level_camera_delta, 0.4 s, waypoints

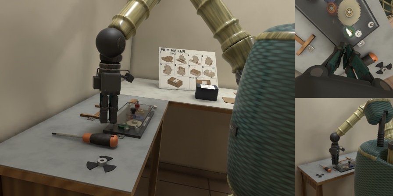R -105 243 659, 1 100 0, 34 0 -94, 8. Base. Camera 293, 2 25 97, 100 -9 0

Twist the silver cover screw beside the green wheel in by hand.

R499502513501610501498 B500500500
